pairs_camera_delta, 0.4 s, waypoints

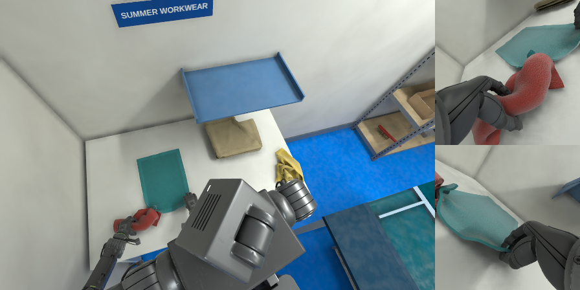R -163 295 1192, -26 16 95, -33 -94 7, 6, tips 13 31 103, 18 50 106, 2 50 105, -11 51 103, -25 53 93. L -410 404 1109, 8 43 90, 24 87 -44, 50, tips 12 -8 106, 20 -72 107, 6 -70 106, -8 -34 55, -18 -33 50. Base. Camera 1214, 6 -47 -88

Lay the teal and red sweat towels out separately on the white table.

R: position x=+3 y=+6 z=-5 rotation rx=-8.8 ry=+2.9 rz=-2.0 grip=+28 thumb thumb_x=-1 thumb_y=-19 thumb_z=+2 index index_x=+0 index_y=+11 index_z=+0 middle middle_x=+1 middle_y=+11 middle_z=+0 ring ring_x=+1 ring_y=+10 ring_z=-1 little little_x=+1 little_y=+9 little_z=-1 | L: position x=+1 y=-1 z=+0 grip=+28 thumb thumb_x=+1 thumb_y=+12 thumb_z=-2 index index_x=+0 index_y=-11 index_z=-1 middle middle_x=-1 middle_y=-20 middle_z=-3 ring ring_x=+0 ring_y=+0 ring_z=+0 little little_x=+0 little_y=+0 little_z=+0 | base forward=+0 left=+0 turn_left=+0.0
